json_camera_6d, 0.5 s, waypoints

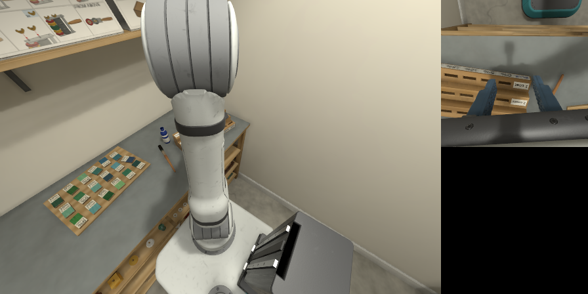R -64 -72 709, -7 62 79, -52 65 -55, 52. Base. Camera 1574, 0 -65 -76
{"arm": {"position": [-0.064, -0.072, 0.709], "rotation": [0.852, 0.445, -0.274, -0.519, 0.651, -0.555], "gripper": 0.052}, "base": [0.000, 0.000, 0.000]}

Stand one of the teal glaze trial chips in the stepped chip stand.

{"arm": {"position": [-0.253, -0.014, 0.743], "rotation": [0.868, 0.464, -0.174, -0.472, 0.666, -0.577], "gripper": 0.052}, "base": [0.000, 0.000, 0.000]}
